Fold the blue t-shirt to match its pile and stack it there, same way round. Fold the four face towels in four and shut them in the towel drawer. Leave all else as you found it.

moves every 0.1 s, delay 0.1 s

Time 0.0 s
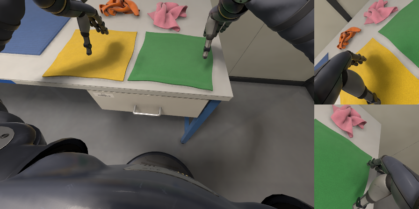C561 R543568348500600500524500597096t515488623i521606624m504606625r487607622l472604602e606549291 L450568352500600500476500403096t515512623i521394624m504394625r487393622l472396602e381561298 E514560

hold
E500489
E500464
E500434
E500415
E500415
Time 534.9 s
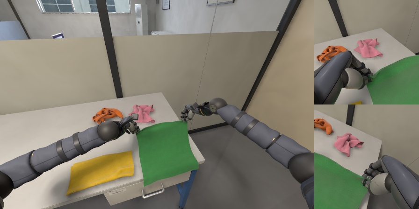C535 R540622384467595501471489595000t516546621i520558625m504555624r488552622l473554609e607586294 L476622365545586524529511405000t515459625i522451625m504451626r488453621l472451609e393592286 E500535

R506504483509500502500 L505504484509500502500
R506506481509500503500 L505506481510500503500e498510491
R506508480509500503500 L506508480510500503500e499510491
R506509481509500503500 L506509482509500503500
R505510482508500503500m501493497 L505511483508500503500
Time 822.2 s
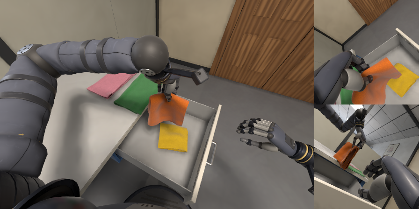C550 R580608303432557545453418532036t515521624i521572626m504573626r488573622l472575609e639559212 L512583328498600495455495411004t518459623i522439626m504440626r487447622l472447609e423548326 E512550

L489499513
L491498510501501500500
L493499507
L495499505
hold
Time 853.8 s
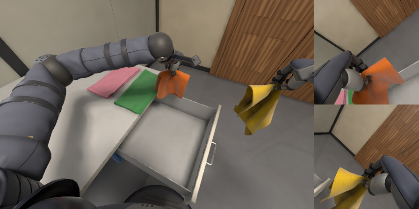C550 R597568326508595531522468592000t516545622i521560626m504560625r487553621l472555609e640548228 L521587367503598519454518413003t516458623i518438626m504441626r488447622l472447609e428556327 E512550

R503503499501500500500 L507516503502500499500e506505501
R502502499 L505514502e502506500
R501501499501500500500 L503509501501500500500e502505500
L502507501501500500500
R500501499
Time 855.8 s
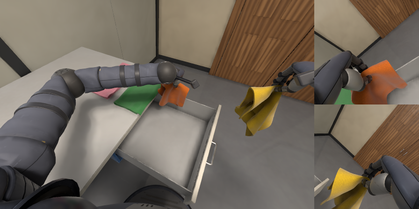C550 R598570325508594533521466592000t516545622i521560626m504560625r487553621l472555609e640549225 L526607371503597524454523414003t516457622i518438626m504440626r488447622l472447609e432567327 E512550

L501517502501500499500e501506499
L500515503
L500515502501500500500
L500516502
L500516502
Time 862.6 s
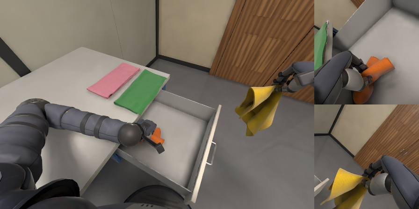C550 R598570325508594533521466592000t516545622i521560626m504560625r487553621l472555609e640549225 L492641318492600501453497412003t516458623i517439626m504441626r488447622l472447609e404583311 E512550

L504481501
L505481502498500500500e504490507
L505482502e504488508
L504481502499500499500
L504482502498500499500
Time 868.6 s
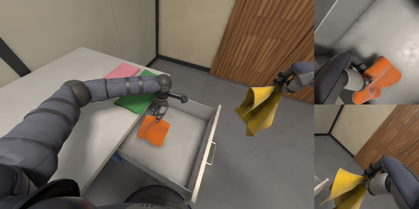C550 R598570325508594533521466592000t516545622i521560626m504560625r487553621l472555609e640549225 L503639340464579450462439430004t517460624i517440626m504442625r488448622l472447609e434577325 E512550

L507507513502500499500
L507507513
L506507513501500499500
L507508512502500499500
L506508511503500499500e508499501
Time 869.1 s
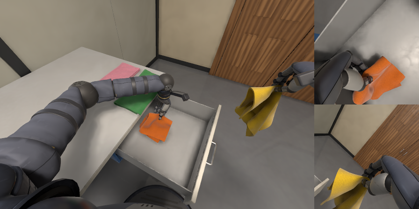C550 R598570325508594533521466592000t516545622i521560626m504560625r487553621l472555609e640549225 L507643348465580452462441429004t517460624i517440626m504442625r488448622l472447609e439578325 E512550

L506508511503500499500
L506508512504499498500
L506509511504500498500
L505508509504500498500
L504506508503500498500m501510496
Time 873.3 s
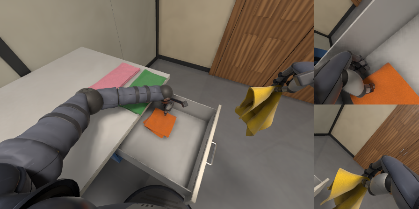C550 R599570325508594533521466592000t516545622i521560626m504560625r487553621l472555609e640549225 L517655367483598486454480414036t515478624i521428625m504428625r487427621l472425609e442584323 E512550

L498471497505499497500i500497500m500497500r500498500
L498470497505500497500t500503500i500497500m500497500r500497500l500497500
L499471497505500497500t500503500i500497500m500497500r500497500
L499473497505500497500l500498500
L499483498
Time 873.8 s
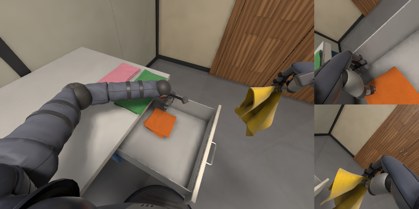C550 R598570325508594533521466592000t516545622i521560626m504560625r487553621l472555609e640549225 L517640366489599497453492412045t515483624i521423625m504423625r487423621l472421610e434579324 E512550

hold
hold
hold
hold
hold
hold
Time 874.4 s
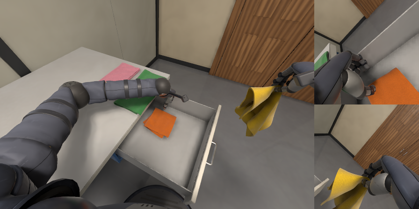C550 R598570325508594533521466592000t516545622i521560626m504560625r487553621l472555609e640549225 L517637366489599498453493412046t515484624i521423625m504423625r487422621l472420610e432578324 E512550

hold
hold
L500501497
L500502493501500499500r500499500
L500503490501500498500e495501499
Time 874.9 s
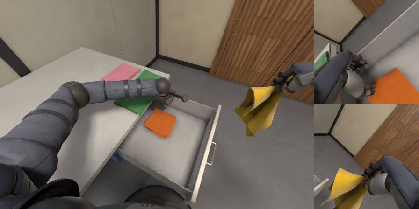C550 R598570325508594533521466592000t516545622i521560626m504560625r487553621l472555609e640549225 L517637365489599498453493412046t515484624i521423625m504423625r487422621l472420610e432578324 E512550

L499504487501500498500t500501500i500499500m500499500l500499500
L499506484501500498500
L500510481501500497500t500502500i500498500m500499500r500499500l500498500
L501511481501500497500i500499500m500499500
L500512482501500497500i500499500m500499500r500498500
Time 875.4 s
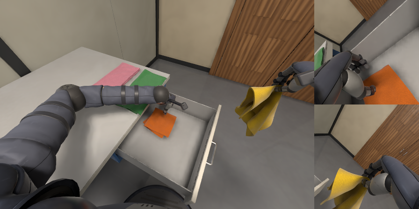C550 R598570325508594533521466592000t516545622i521560626m504560625r487553621l472555609e640549225 L517640358494600500453497412048t515485624i521422625m504422625r487421621l472419610e428580323 E512550

L500513483501500497500i500499500m500499500
L500515483501500497500t500501500i500498500m500498500l500499500
L500516484501500498500r500499500
L500516487501500498500t500502500r500499500l500499500e498509495
L501515490501500498500e498507496
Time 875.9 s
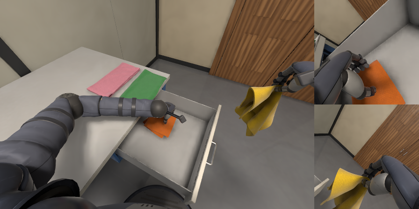C550 R598570325508594533521466592000t516545622i521560626m504560625r487553621l472555609e640549225 L517648348499600502453501412052t515486624i521420625m504420625r487419621l472417610e426587319 E512550

L500513492500500498500
L500510494
L500507496500500499500
L500504498
hold
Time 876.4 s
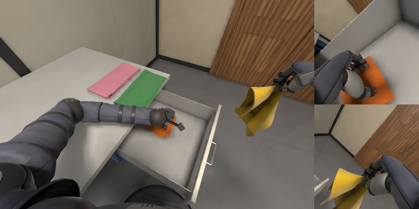C550 R598570325508594533521466592000t516545622i521560626m504560625r487553621l472555609e640549225 L518654344502600503453503412053t514488624i521419625m504419625r487419621l472417610e425591317 E512550

hold
hold
L500502500
L500504500
L500505500
L500505500
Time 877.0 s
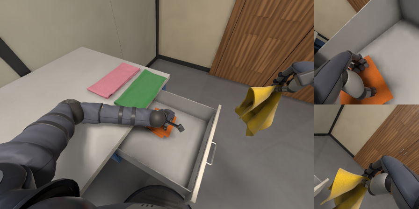C550 R598570325508594533521466592000t516545622i521560626m504560625r487553621l472555609e640549225 L517656344502600503453503412053t514488624i521419625m504419625r487419621l472417610e425591317 E512550

L500505499
L500505499
L500505500
L500505500t501500500
L500504500
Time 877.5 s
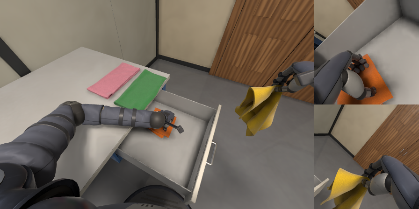C550 R598570325508594533521466592000t516545622i521560626m504560625r487553621l472555609e640549225 L518659344502600503453504412053t514487624i521419625m504419625r487419621l472417610e426593316 E512550

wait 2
Lm500499501
L499503500i500499500
L498503504
L497502509t501501500
L496502512m500498500
L496502512
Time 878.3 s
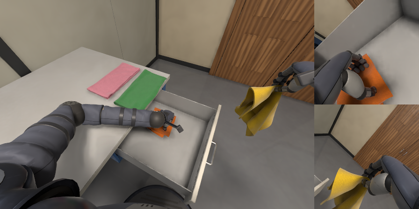C550 R598570326508594533521466592000t516545622i521560626m504560625r487553621l472555609e640549226 L517659346502600503453504412053t515487624i521419625m504420625r487419621l472417610e425593316 E512550

L496502511m500497500
L495502511
L495502512
L495503512e500495503
L496502511
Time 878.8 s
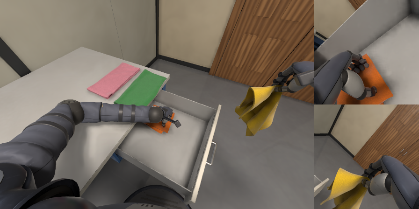C550 R598570326508594533521466592000t516545622i521560626m504560625r487553621l472555609e640549226 L515659352502600503453504412053t516487624i521419625m504419625r487419621l472417610e425591317 E512550

L496502512t499501500
L495502512
L495501511t499502500i500498500m500497501r500499500l500499500
L497493506m500496501
L500484502t499503500i500497500m500496501r500498500l500498500
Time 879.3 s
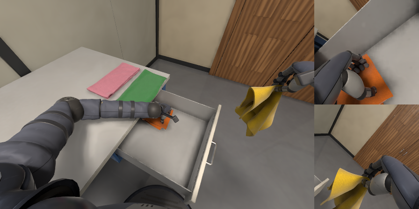C550 R598570325508594533521466592000t516545622i521560626m504560625r487553621l472555609e640549226 L514659358502600503453504412054t516488624i521419625m504419625r487419621l472417610e425589318 E512550

L501478500i500498500
L502477499m500500499
L502477499m500501499r500499500
L501479499t500499500i500501500e499487505
L500487500m500501500
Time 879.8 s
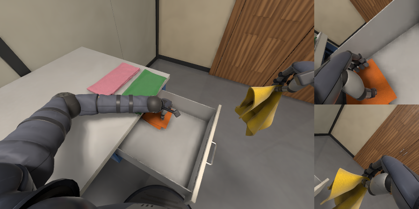C550 R598570325508594533521466592000t516545622i521560626m504560625r487553621l472555609e640549225 L514648358502600503453504412059t515490624i521416625m504416625r487417621l472414610e423585319 E512550

hold
L500500500
hold
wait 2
L502495499t500501500i500499500l500499500
L503490498m500499500r500499500
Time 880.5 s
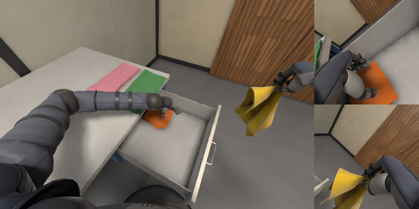C550 R598570325508594533521466592000t516545622i521560626m504560625r487553621l472555609e640549225 L514645358502600503453503412058t515490624i521417625m504417625r487416621l472414610e423582320 E512550

L504484498
L505479498t500502500i500498500m500498500r500498500l500499500
L505473498
L505469498t500502500i500498500m500498500r500498500l500498500
L503467499
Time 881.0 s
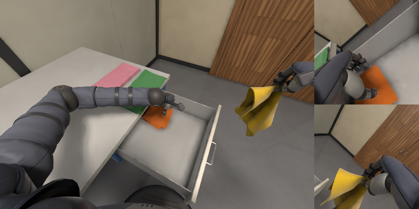C550 R598570325508594533521466592000t516545622i521560626m504560625r487553621l472555609e640549225 L517635357502600503453504412061t515491624i521415625m504415625r487415621l472413609e424579322 E512550

L502466500t500502500i500498500m500498500r500498500l501498500e500480506
L500466501
L497467502t500502500i500498500m500498500r500498500l500498499
L495467503501500500500
L493467504t500502500i500498500m500498500r500498500
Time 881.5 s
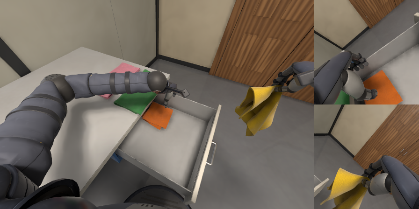C550 R598570325508594533521466592000t516545622i521560626m504560625r487553621l472555609e640549225 L517617357502600503453504412066t515493624i521413625m504413625r487412621l473412609e423569324 E512550

L489469506501500499500
L484473509
L479481513501500499500
L474488516502499499500e478491492
L471492517
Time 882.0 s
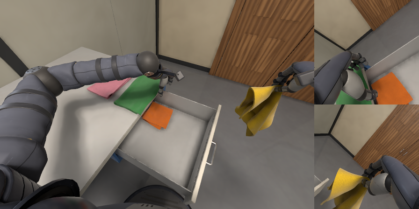C550 R598570325508594533521466592000t516545622i521560626m504560625r487553621l472555609e640549225 L510602362503600505453506412069t515495624i521411625m504411625r487410621l473412610e417563323 E512550

L471494516501499499500
L471497516
L471499517501499500500
L471505517
L473510516500499500500
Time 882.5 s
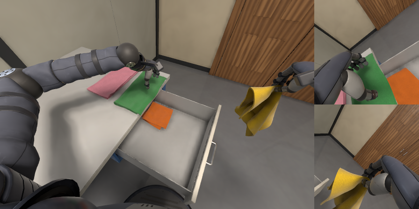C550 R598570325508594533521466592000t516545622i521560626m504560625r487553621l472555609e640549225 L494599371504600508455509411069t515495624i521411625m504411625r487410621l473412610e405561317 E512550

L477511513500499500500
L482511510
L487510507
L492507505e496500497
L495504503500499500500e498497499
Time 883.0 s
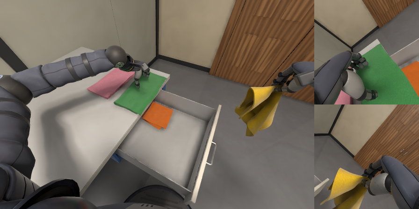C550 R598570325508594533521466592000t516545622i521560626m504560625r487553621l472555609e640549225 L483604377504600508456509411069t515495624i521411625m504411625r487410621l473412610e399563313 E512550

hold
hold
hold
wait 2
L501503500t500501500m500499500l499496499
L501507500t500502500i500499500r500499500l499495498
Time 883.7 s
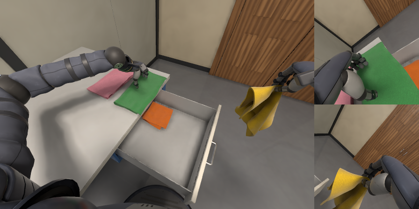C550 R598570325508594533521466592000t516545622i521560626m504560625r487553621l472555609e640549225 L481605378504600508456509410069t515495624i521411625m504411625r487410621l473412610e398562313 E512550

L501510500499500501500
L501509500
L500509500499500501500
L500508500
L500508500499500500500
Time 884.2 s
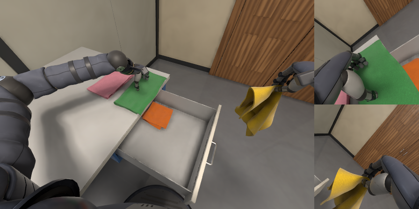C550 R598570325508594533521466592000t516545622i521560626m504560625r487553621l472555609e640549225 L482610378503600506456507410072t515497624i521410625m504410625r487410621l473411609e399564313 E512550

L500508500499500500500
L500506500
L500505500
L500505500
L500504500
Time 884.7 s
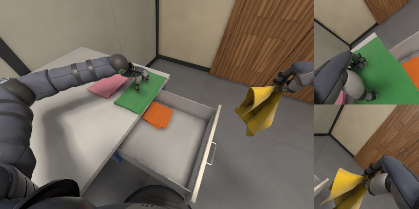C550 R598570325508594533521466592000t516545622i521560626m504560625r487553621l472555609e640549225 L482614378503600505456506410072t515497624i521410625m504410625r487410621l473411609e400565313 E512550

L500504500
L500504500
L500503500
Lt501497500i500503500m500502500r501502500l500499500
Lt501492500i500504500r501506500l500503500
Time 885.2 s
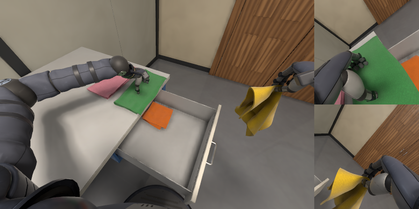C550 R598570326508594533521466592000t516545622i521560626m504560625r487553621l472555609e640549225 L482615378503600505456506410072t514497624i521410625m504410625r487410621l473411609e400566313 E512550

Lt501482500i499509500m500505500
Lt502471497i499514499m500509499r500505500l499504500
L500502500t502467494i499517498m500511499r500505500l499504500
Li500515498m500512499r500510500l500508500
Lt501491498m500509500r500510500l500507500
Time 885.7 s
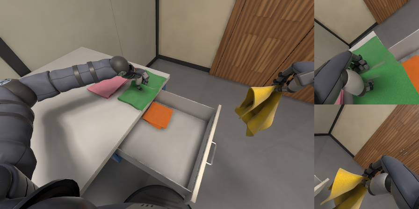C550 R598570325508594533521466592000t516545622i521560626m504560625r487553621l472555609e640549225 L482616378503600505456506410026t516465621i520428624m504421624r488418621l472417609e400566313 E512550

L499500500501500500500t500504501i500502500m500504500r500506500l500505500
Lt499514504i500495501m500499501r500501500l500501500
Lt498520504i501492502m500497501r500497500l500498500
L500500499500500499500i501495501m500499501r500499500l500500499
Lt499512502i501497501l500501500
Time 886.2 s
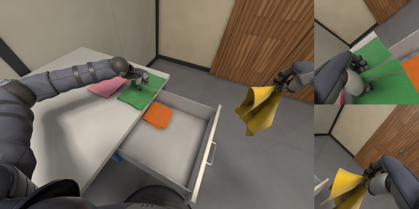C550 R598570325508594533521466592000t516545622i521560626m504560625r487553621l472555609e640549225 L482615378503600506456507410034t515475623i521426625m504425625r488424621l472422609e400566313 E512550

L500502500501500500500t500503501i500502500m500503500r500503500l500503500
Lt501495500m500501500r500506500l500505500
Lt501485498i499507499m500502499
L499502500t502475494i499511498m500505499l500503500
Lt503471490i500515496m500508498r500503500l500503500
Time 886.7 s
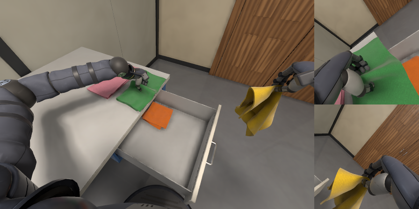C550 R598570326508594533521466592000t516545622i521560626m504560625r487553621l472555609e640549226 L482615378503600507456508410027t515471623i521430625m504427625r488430621l472428609e399566313 E512550

L500501500501500499500t502478491i500513496m500509498r500504500l500504500
Lt501488495r500505500l500505500
Lt501491497i500510498m500505499l500504500
Lt501488495i500512497m500505499r500503500l500503500
Lt501487495m500505499r500503500l500503500
